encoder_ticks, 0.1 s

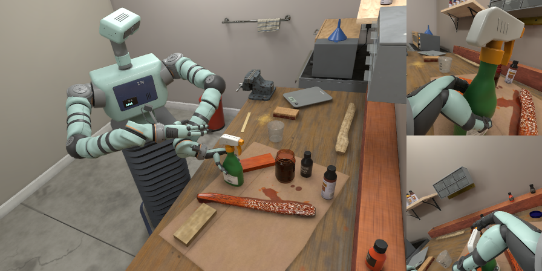R joints 75 29 -42 72 -86 51 -154, 564 92 298, -40 86 -31, 91 42 -1, 75, tips 13 -5 104, 17 82 106, 3 83 105. L joints 89 31 -102 83 89 -129 -115, 603 188 80, 81 19 -56, 21 -98 -3, 52, tips 13 -7 105, 17 -73 106, 3 -71 106. Torso joints 292. Camera 1293 -166 783, -77 29 -57, 45 88 -15
2903,2373,1572,2865,1074,2630,293,75,13,-5,104,17,82,106,3,83,105,3063,2403,891,2992,3057,579,741,52,13,-7,105,17,-73,106,3,-71,106,292

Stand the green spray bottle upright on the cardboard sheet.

2903,2373,1572,2867,1073,2630,294,74,13,-5,104,17,85,105,3,83,105,3064,2404,890,2996,3061,576,747,73,12,4,104,17,-88,105,3,-83,105,292
